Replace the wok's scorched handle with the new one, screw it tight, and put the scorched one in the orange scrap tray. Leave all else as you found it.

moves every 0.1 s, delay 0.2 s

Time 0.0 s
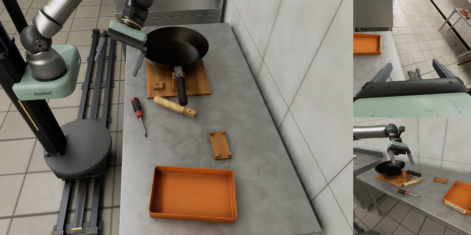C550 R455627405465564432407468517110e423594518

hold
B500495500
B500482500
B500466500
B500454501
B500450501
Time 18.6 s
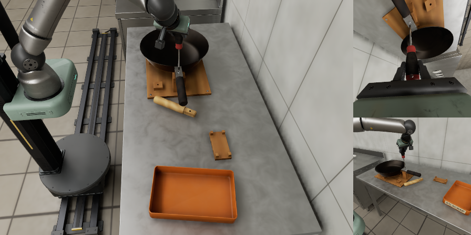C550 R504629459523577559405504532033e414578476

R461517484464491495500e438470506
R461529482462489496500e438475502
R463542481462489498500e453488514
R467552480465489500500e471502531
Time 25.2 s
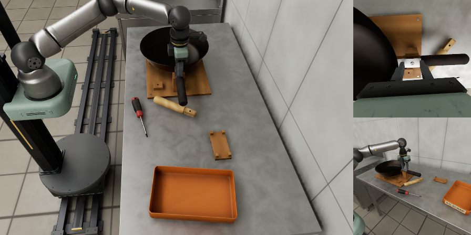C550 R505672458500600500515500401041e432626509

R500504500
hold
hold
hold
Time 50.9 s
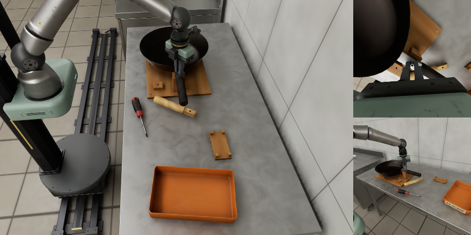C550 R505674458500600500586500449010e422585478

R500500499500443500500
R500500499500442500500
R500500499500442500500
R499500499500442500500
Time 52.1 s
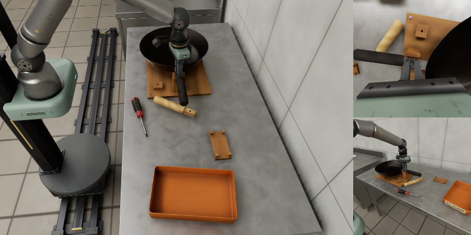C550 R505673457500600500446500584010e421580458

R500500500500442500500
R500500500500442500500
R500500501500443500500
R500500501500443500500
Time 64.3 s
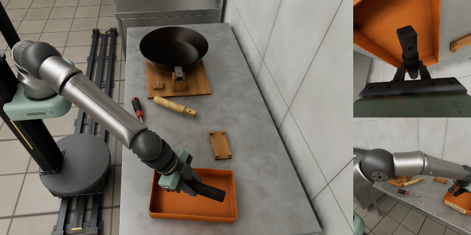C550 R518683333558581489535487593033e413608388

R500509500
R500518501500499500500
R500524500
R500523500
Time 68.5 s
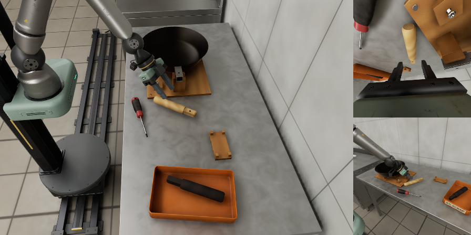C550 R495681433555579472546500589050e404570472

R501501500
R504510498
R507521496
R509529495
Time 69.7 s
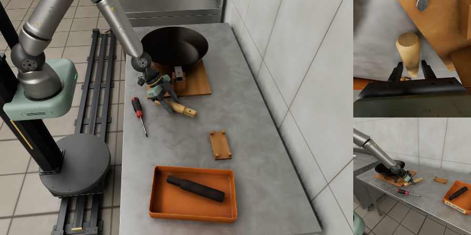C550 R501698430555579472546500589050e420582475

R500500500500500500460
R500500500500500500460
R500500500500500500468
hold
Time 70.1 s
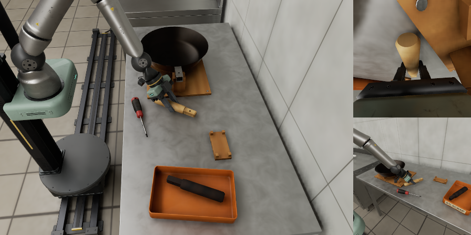C550 R501698430555579472546500589032e420582475

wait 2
R499488499499499501500
R498477498499497502500
R495478496500493505500
R494484494499488507500
R493485492499486508500
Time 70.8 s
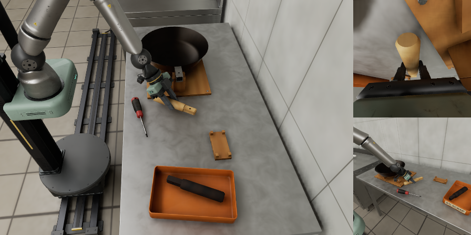C550 R501692429554580473542502591032e414576467

R492485493499485509500
R494486491499484508500e483492451
R496489491500483507500e487496459
R496491492500483507500e489500464
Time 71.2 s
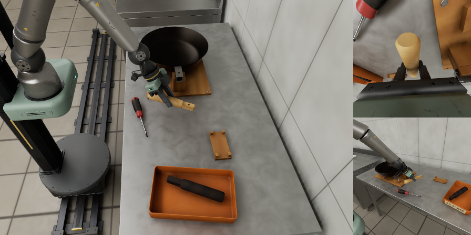C550 R497686425548586482521508597032e406570444

R496491490500483507500e490501469
R496491490500482507500e492503471
R499491487501476508500e494508462
R501490484503470508500
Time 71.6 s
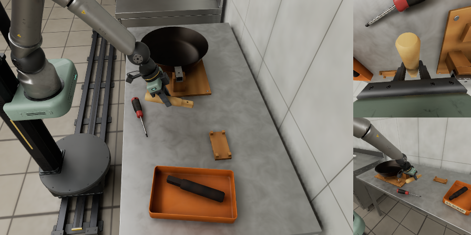C550 R495681421541591494494509599032e402570430

R503490481504465508500
R508491481506459506500
R513494482508455504500
R517499486511455501500
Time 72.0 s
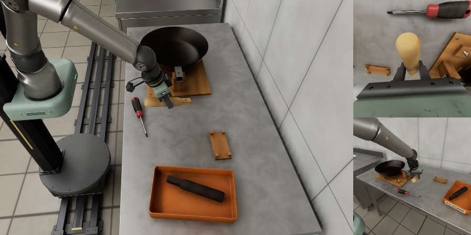C550 R496677415529595512455503589032e401575415

R519503495513455498500
R520507504515457494500
R519508514516461492500
R515507523514469492500
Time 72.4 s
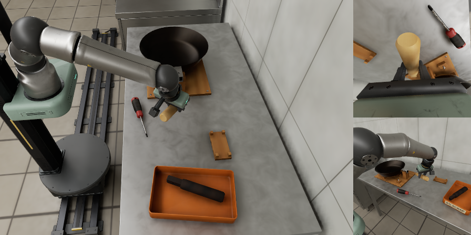C550 R504676410506589544405491531032e415604392

R509505528511479494500
R502502529506490497500
R499501524
R498499515500500499500
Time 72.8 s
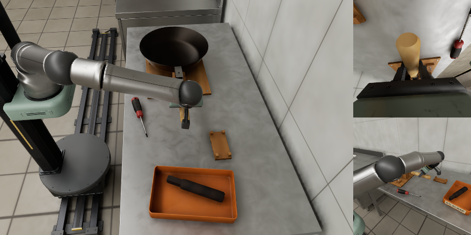C550 R509679420493579561401500489032e425618392

hold
R500500501
hold
hold
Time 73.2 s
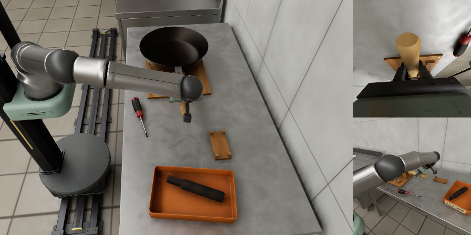C550 R509679426493579561401501488032e424616393

hold
R499499503
R498499507
R498500510
R499500511
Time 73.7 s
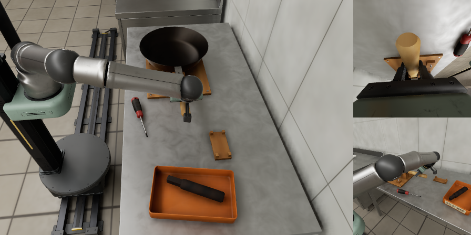C550 R509679426493579561401500488032e424616393

R499499514
R498500518
R498500520
R498500519
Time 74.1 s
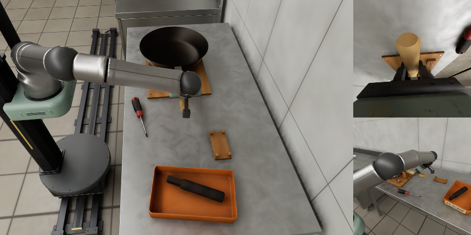C550 R508679433493579561401500489032e424613394

R498500514
R499500509
R499499505
R499499504
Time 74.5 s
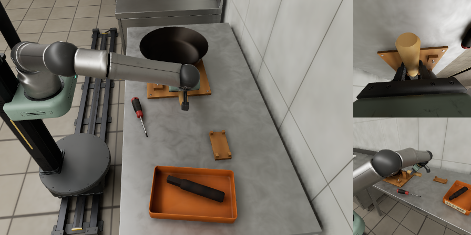C550 R507680439493579561401501489032e424612395

hold
hold
R500500501500500501500
hold
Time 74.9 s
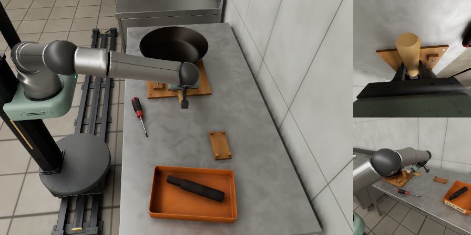C550 R507679441493579561401501488032e424611396

hold
R500500502500500500514
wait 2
R500500501
hold
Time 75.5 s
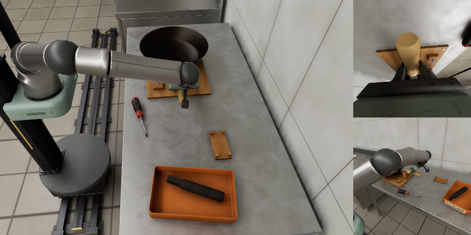C550 R507679441493579561401500488032e424611396

hold
R500498499
R500489495
R500480491e495495498
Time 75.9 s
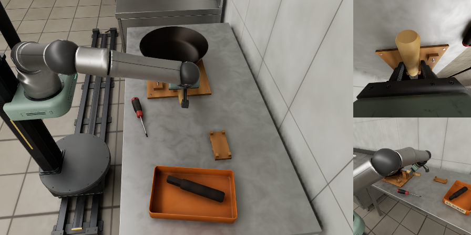C550 R507679441493579561401500488046e424611396

R493476496496500499500e490483501
R484478505490501499500e483468508
R473488520485502499500e479456518
R466500532481502499500e477451528
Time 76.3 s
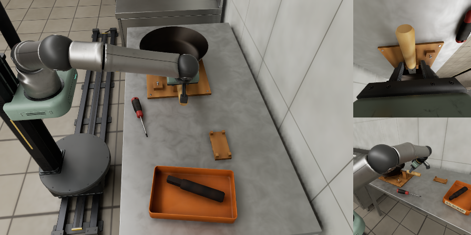C550 R505671439493582557401500489046e422607396

R462504536479502499500
R463506535479503499500
R470517527478503498500
R478528518478503498500
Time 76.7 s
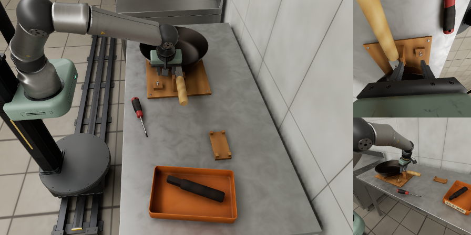C550 R490670453496595531400499493046e412586408

R489532507484502499500
R497531500489501499500
R500526497494501499500
R500519500
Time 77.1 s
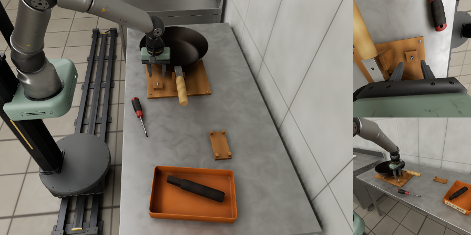C550 R482684459500600502400500497046e412577426

R500512500
R500507502
R500503502
R500502501
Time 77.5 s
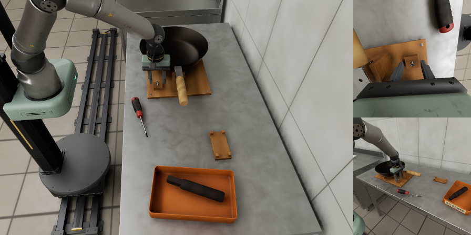C550 R482690460500600500400500497046e415579427

hold
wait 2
R500500500500500500460
R500500500500500500460
R500500500500500500460
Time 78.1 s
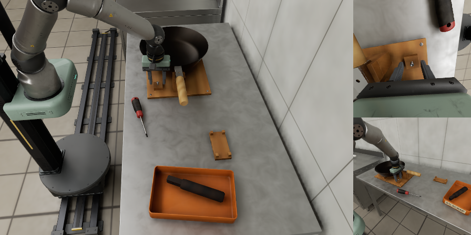C550 R482691460500600500400500497046e416580427

R500500500500500500486
hold
hold
R500495500
R500488500
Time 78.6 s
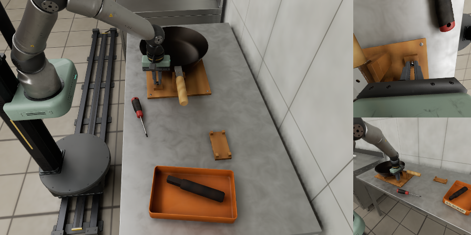C550 R482691460500600500400500497010e416580427

R500480500500495500500
R500474500500486501500
R501465500500474500500
R501455500500463500500e484493489
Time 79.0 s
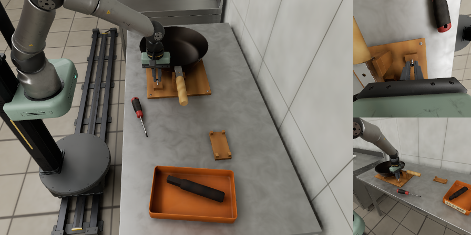C550 R482684460500600500400500491010e412577427

R507453499500455500500
R520460498500451500500
R532472497500452501500
R541485496500457500500
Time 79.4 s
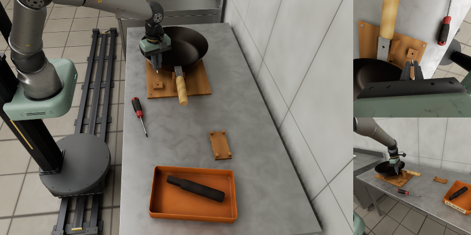C550 R484665460500600500423500436010e409577422

R542497496500464500500
R536504497499469500500
R525508498500479499500
R511510500500491499500
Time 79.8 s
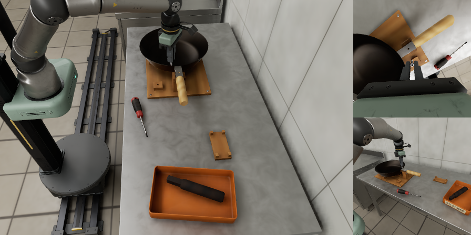C550 R501659458499600500474500403010e422589419

R502509500
R499507500
R498504500
R498503500
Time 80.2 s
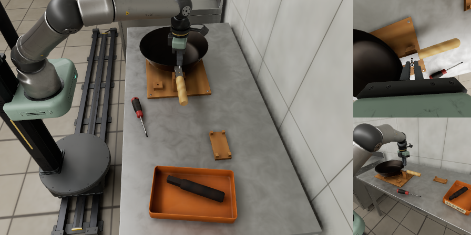C550 R506663458500600500488500401010e425592419

hold
R500501500
hold
hold
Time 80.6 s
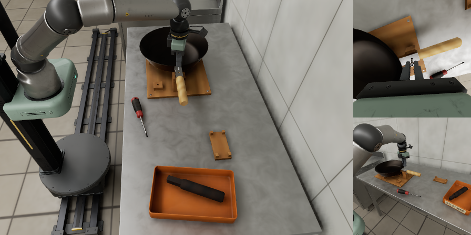C550 R505664458500600500487500401010e425592418

hold
R499502500
R499504500
R500505500
R500505500
R500505500
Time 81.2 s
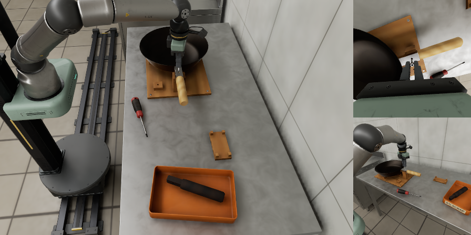C550 R505665458500600500487500401010e425592418

R500505500
R500505500
R500505500e502504497
R500505500
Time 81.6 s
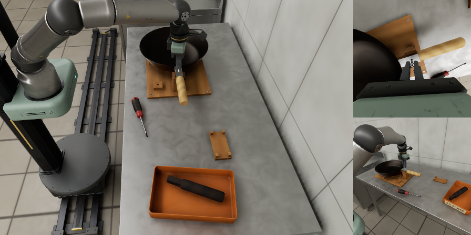C550 R505668458500600500487500401010e425593418

R500505499
R500505500
R500506500
R500506501
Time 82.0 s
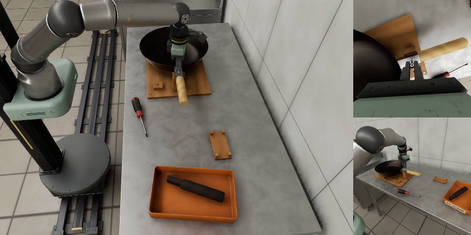C550 R505670458500600500487500401010e426594417

R500505500
R500505500
R500505500
R500504500
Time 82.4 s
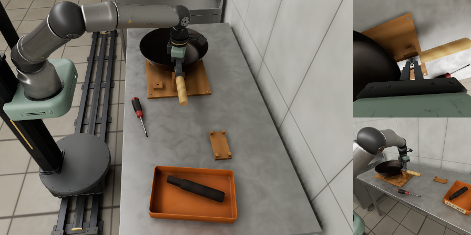C550 R505672458500600500487500401010e427595417

hold
hold
R500501500500524500500
R500501500500548500500
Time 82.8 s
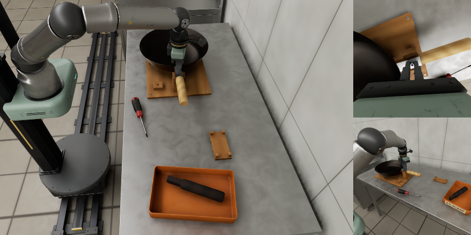C550 R505674458500600500487500401010e427595417

R500501500500555500500
R500501500500556500500e498491514
R500501500500556501500
R500501500500556501500
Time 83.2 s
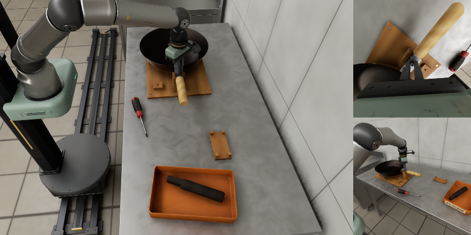C550 R505674458500600500428500431010e425591421

R500501500499556500500
R500501500499556500500
R501501500500556500500
R501501500500556500500e499494513
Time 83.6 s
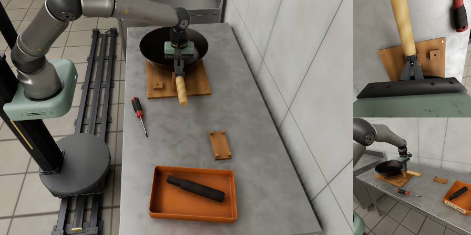C550 R505674458500600500402500521010e424586430

R500501500500556500500
R500501500500556500500
R500501500500556500500
R500501500500556500500
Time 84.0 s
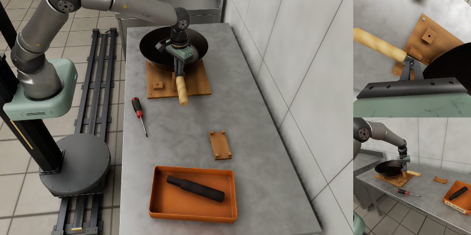C550 R505674458500600500444500583010e423584435

R500501500500556500500
R500501500500556500500e500498512
R500501500500556500500
R500501500500556500500
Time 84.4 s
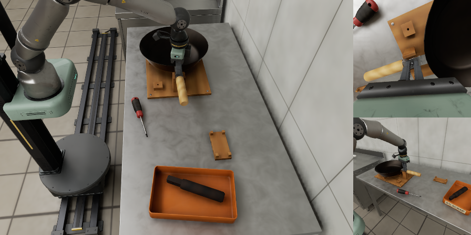C550 R505674458501600500526500597010e422581442

R500501500500556500500
R500501499500556500500
R500501499500556500500
R500501499500556500500
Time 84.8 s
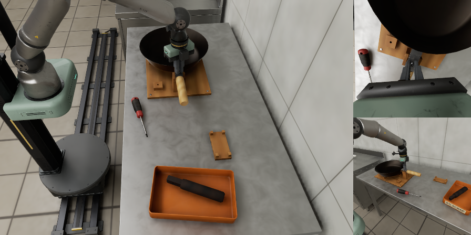C550 R505674458500600500591500542010e422580448

R500501500500556500500e500500511
R500501500500556500500
R500501500500555500500
R500501500500555500500
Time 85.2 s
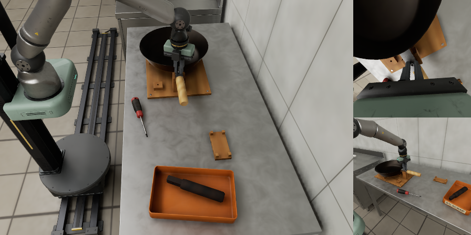C550 R505674458500600500586500449010e422580455

R500501500500556500500
R500501500499553500500
R500501500499532500500
R500501500500510500500
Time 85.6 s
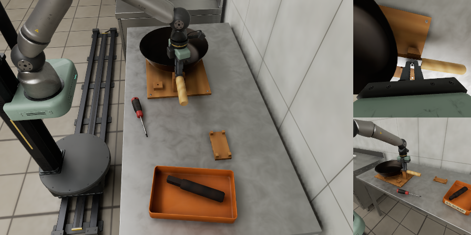C550 R505674458500600500519500402010e421580462

hold
hold
R500501500500500500510
R500501500500500500508
hold
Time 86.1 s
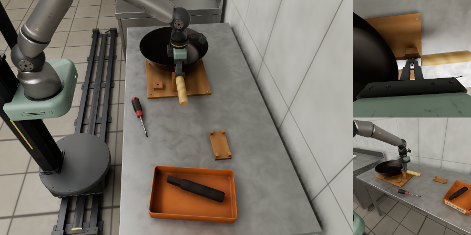C550 R505674458500600500510500401010e421580463

hold
R500500500500486500500
R500500500500463500500
R500500499500448500500
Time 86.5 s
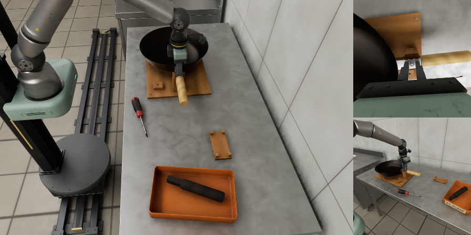C550 R505674458500600500510500401018e421580463

R500500500500443500500
R500500500500442500500
R500499500500442500500
R500499500500442500500
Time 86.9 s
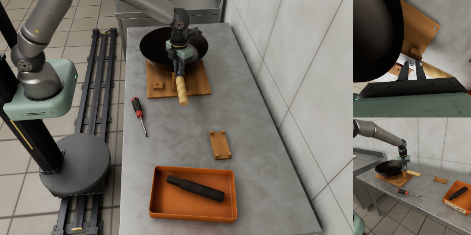C550 R505674458500600500579500439018e422580457

R500500500500442500500
R500500500500443500500
R500500500500443500500
R500500500500442500500e502502483
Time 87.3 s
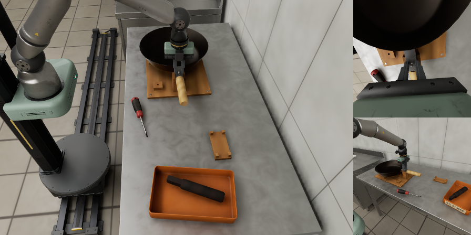C550 R505674458500600500597500524018e422580451

R500500500500442500500
R500500500500443500500
R500500500500442500500
R500500500500442500500
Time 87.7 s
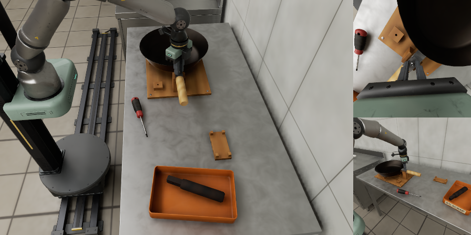C550 R505674458500600500543500590018e422581444

R500500500500443500500e502505483
R500500500500443500500
R500500499500442500500
R500500501500442500500
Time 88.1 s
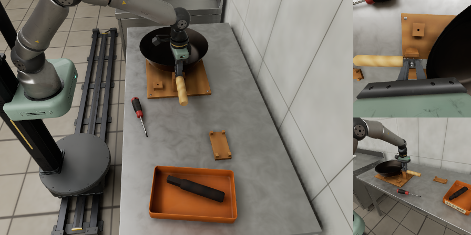C550 R505674458500600500467500594018e423582439

R500500501500443500500
R500500500500442500500e503508482
R500500500500442500500
R500500499500443500500
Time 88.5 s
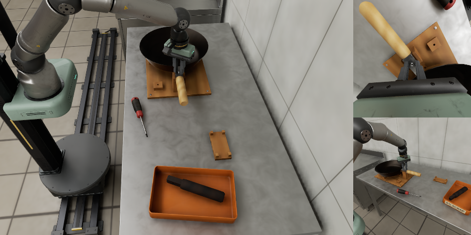C550 R505674458500600500403500523018e424586430

R500500500500443500500
R500500500500443500500
R500500500500442500500e503513483
R500500500500442500500
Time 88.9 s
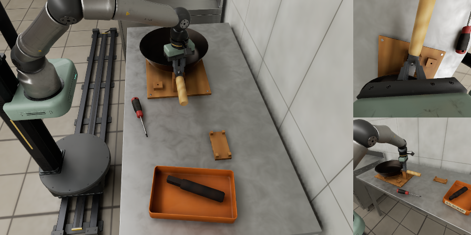C550 R505674458500600500421500439018e425590423

R500500500500442500500
R500500500500456500500
R500500500501480500500
R500501500501495500500
